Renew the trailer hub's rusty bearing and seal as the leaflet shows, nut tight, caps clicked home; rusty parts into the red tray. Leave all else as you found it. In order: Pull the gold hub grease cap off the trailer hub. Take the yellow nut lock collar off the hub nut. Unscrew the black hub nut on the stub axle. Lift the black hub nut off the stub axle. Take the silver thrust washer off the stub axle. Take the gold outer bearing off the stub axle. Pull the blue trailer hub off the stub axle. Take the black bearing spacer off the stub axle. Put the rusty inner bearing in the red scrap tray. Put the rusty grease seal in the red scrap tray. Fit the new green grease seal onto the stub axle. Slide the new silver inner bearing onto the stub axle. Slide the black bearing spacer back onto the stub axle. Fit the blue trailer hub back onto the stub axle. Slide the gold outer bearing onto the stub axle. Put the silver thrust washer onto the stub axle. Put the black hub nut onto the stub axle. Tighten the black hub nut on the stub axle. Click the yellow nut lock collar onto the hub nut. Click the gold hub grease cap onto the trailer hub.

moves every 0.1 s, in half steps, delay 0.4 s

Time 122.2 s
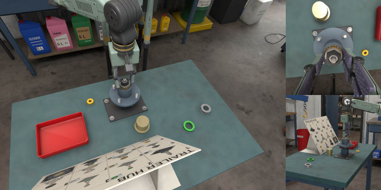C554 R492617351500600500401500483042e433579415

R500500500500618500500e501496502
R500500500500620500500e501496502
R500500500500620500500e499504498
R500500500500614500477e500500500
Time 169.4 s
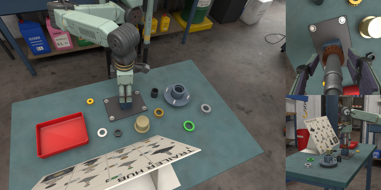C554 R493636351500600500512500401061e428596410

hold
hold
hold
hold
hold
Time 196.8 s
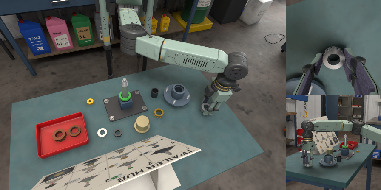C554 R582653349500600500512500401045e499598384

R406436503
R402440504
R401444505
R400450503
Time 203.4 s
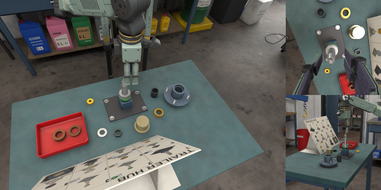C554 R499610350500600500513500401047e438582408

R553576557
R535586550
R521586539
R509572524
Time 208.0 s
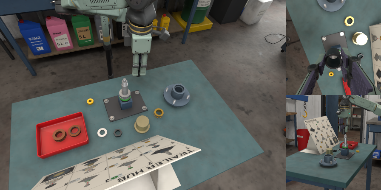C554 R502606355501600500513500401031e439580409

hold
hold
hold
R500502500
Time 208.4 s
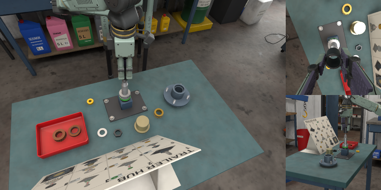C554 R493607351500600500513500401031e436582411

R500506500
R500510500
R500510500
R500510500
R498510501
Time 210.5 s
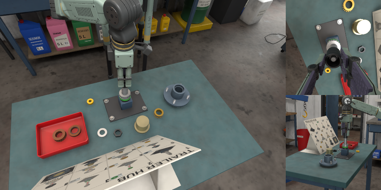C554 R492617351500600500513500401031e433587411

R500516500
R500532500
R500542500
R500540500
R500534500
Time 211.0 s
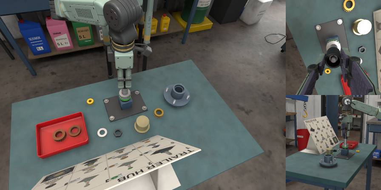C554 R492618351500600500513500401031e432587411

R500526500
R500514500
R500508500500500500512
R500506500
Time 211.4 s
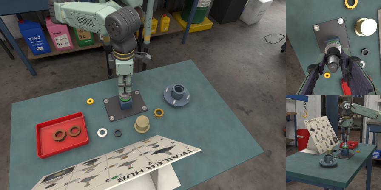C554 R492625351500600500513500401031e430591410

hold
hold
hold
hold
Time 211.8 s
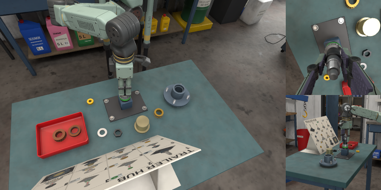C554 R492629351500600500513500401035e430593410

R500480500
R500456500
R500430500
R503416501500500500530
R507424501
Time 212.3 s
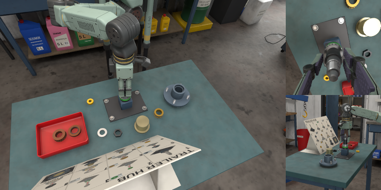C554 R492629351500600500513500401043e429593410

R518448505
R545472510
R574488516
R594504522
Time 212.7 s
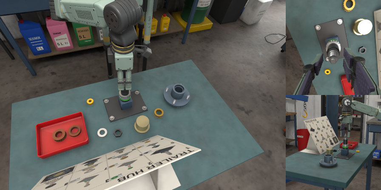C554 R492619351500600500513500401043e433587410

R599516522
R599524522
R596530521
R597536522
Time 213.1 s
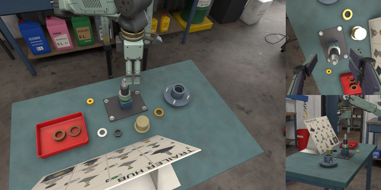C554 R501609353500600500513500401072e439582408

R594542522
R593548522
R587552520
R579556518
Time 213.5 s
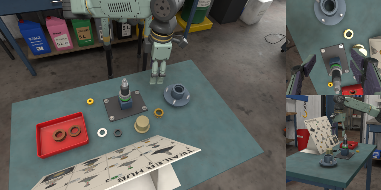C554 R522613358499600500513500401073e449581402

R564558514
R542552509
R522540505
R508520503
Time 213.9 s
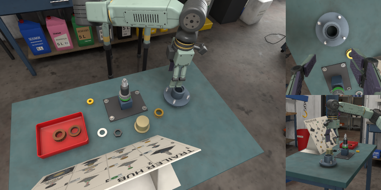C554 R539622362499600500513501401073e460583395

hold
hold
hold
R497524499
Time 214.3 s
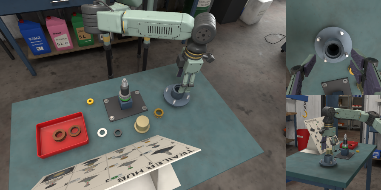C554 R551633364499600500513500401073e466586391

R498546501
R498552501
R500540500
R500526500
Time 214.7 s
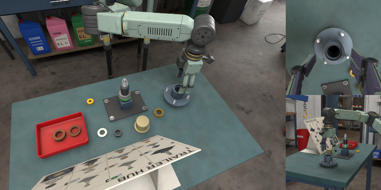C554 R551634365500600500513500401073e466587391

R500516500
R500508500
hold
hold
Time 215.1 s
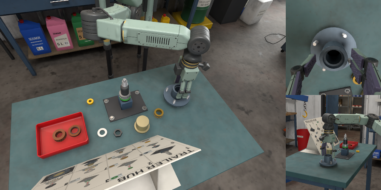C554 R551644365500600500513500401073e465591390

R500500500500500500472
hold
hold
hold
hold
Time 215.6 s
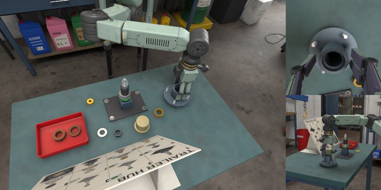C554 R551646365500600500513500401073e464592390

hold
hold
hold
hold
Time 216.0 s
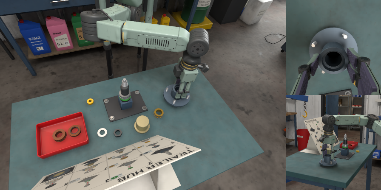C554 R551646365500600500513500401056e464592390

hold
R500490500
R498476501
R494448501
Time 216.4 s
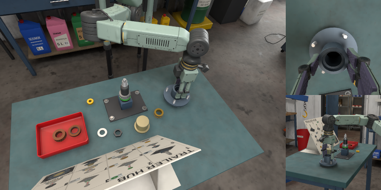C554 R551646365500600500513500401056e464592390

R488422499
R475398494
R463400491
R453406489
R446416488
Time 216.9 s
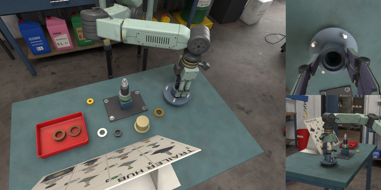C554 R550640365499600501513501401056e464590390

R439416487
R436422486
R431426486
R429432485
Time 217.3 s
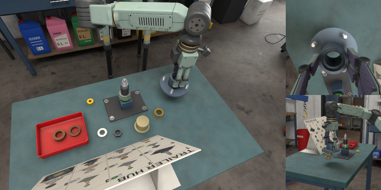C554 R542622362500600501513501401056e461583394

R423434483
R423440483
R421446482
R416452482
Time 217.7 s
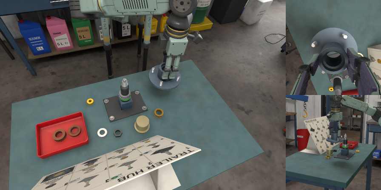C554 R528608359500600501513501401056e455578400

R412466482
R411478480e464498531
R426500484e464508526
R446518488e467516518
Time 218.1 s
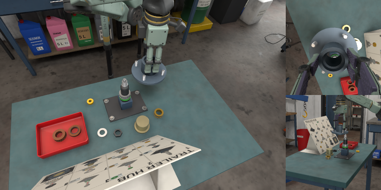C554 R512597355500600501513501401056e449576405

R471542494e470526507
R488558499e471532505
R499562503e475532503
R501556502e480530501
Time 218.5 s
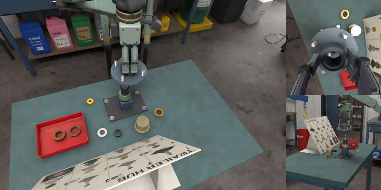C554 R495597351500600500513500401056e441576410

R501540502e486520502
R501522502
R499504503
hold
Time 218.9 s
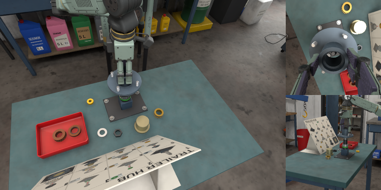C554 R492610351500600500513500401056e435583411

hold
hold
hold
R501488502
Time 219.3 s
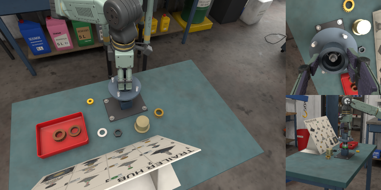C554 R492616351500600500513501401056e433586411

hold
R501488502
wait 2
R499490503
R499494503497500499500
R499498503
R499500503
R499500503
R501498502
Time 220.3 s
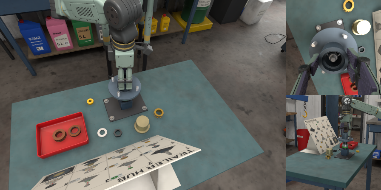C554 R492616351500600500513500401056e433586411

R501498502
R501498502
R499498503
R498498501
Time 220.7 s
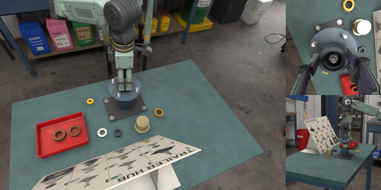C554 R492618351500600499513499401056e432587411

R498498501
R501498502
R501498502
R501498502
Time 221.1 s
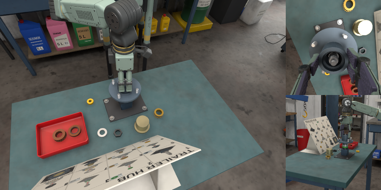C554 R493620351500600499513499401056e431588411

R498498501
R499498503
R499498503
R501498502
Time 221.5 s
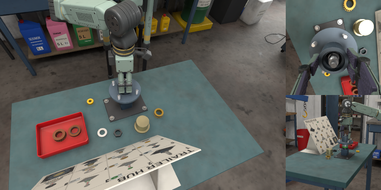C554 R493622351500600499513499401056e431589411

R500498500
R501498502
R499498503
R499498503
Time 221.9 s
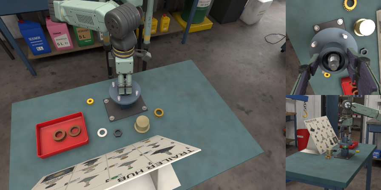C554 R492623351500600499513499401056e430590411

R500498500
R501498502
R501496502
hold
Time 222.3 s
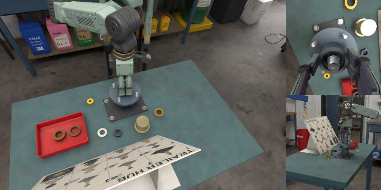C554 R492625351500600499513499401056e430591411

hold
R501498502499500498512
hold
hold
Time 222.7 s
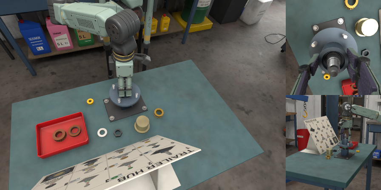C554 R492627351500600499513499401056e429592411

hold
R500500500
R500482500501500502500
R500462500
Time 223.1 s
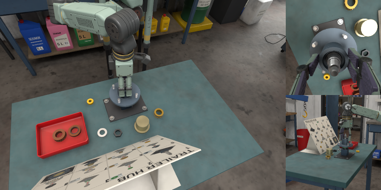C554 R492626351501600499513499401064e429592411

R500436500501500502500
R500422500503500501488
R508432498
R520456495500500500500
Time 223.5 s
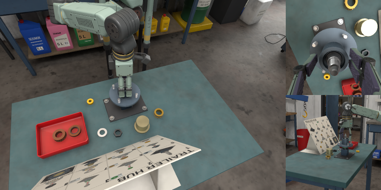C554 R492625351501600499513499401068e430591411

R545488487
R570510480
R585528478
R588538476
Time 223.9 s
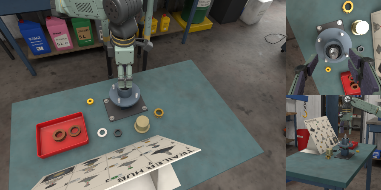C554 R493612351500600500513500401061e434584410

R583550478
R580560477
R568572481
R559580485
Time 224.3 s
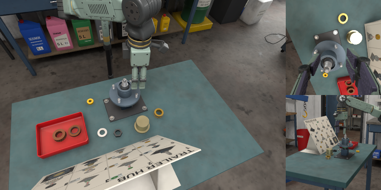C554 R506612347500600500513500401056e443583404

R543586488
R525580492
R512566497
R506546499
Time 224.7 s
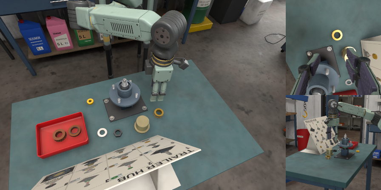C554 R521622344500600501513501401056e453587396

R502522499
R500506500
hold
hold
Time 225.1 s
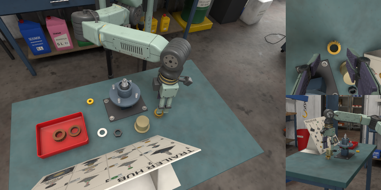C554 R529639342500600500513501401056e456595392

R500500500
hold
hold
R499502498
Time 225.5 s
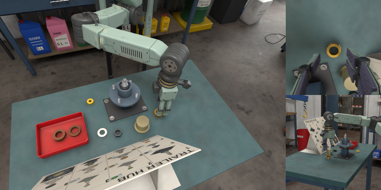C554 R529644341500600500513500401056e455596392

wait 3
R500524500
R500546500
R500552500
R499538498
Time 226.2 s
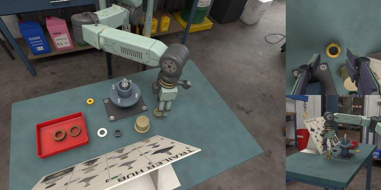C554 R529644341500600500513500401056e455596392

R500526500
R500518500
hold
hold
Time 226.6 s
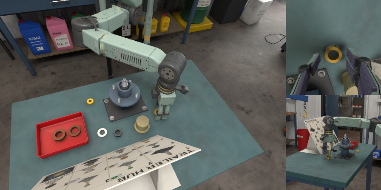C554 R529652341500600500513500401056e454600391

R500498500500500500473
hold
R500500500
hold
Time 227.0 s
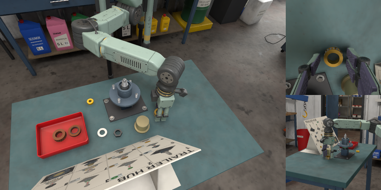C554 R529655341500600500513500401056e454602391

hold
hold
hold
hold
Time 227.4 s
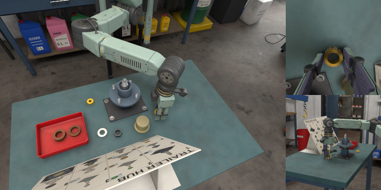C554 R529655341500600500513500401040e454602391

hold
hold
R500482500
R498460501
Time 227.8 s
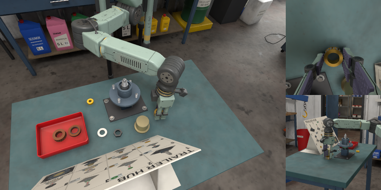C554 R529655341500600500513500401040e454602391

R496430502
R490410502
R484398503
R475396508
R461398512
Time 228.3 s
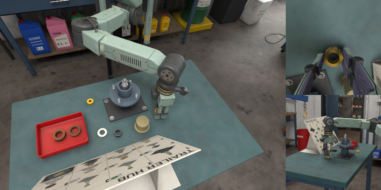C554 R529651341500600500513500401039e454600391

R447402514
R435412518
R425424520
R414440523
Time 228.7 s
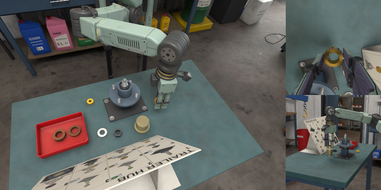C554 R526631342500600500513500401039e454590394

R410456525
R418478523
R432498519
R454512511
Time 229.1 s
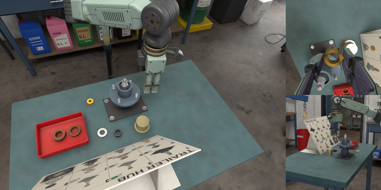C554 R513613345500600500513500401039e448582401

R476516505
R492512502
hold
hold
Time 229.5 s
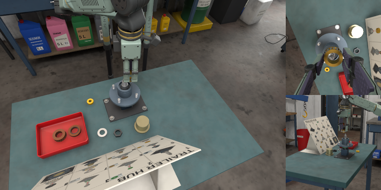C554 R496607350500600500513500401039e437581410

hold
R500502500
R500506500
R500510500
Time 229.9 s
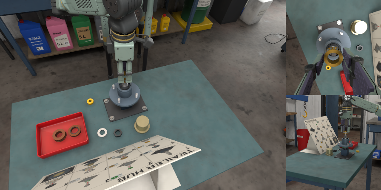C554 R492609351500600500513500401039e435583411

R499512498
R500512500
R500512500
R500512500
R498512501
